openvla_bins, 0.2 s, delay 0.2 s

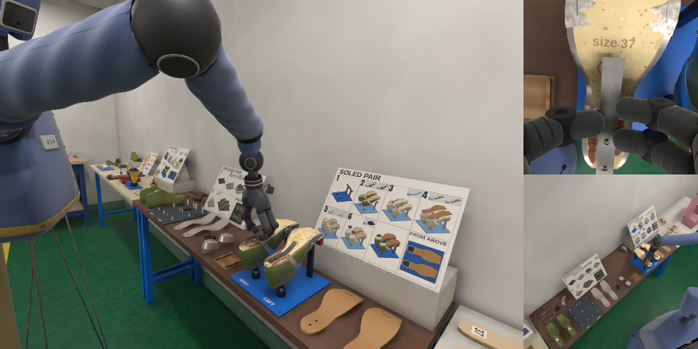R -8 207 879, 9 95 30, 66 16 -73, 8, tips 0 -17 158, 15 13 159, -15 13 159. Base. Camera 537, 3 -98 -19

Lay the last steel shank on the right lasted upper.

128 132 129 128 128 128 6 128 128 128 128 128 128 128 128 128 128 128 128
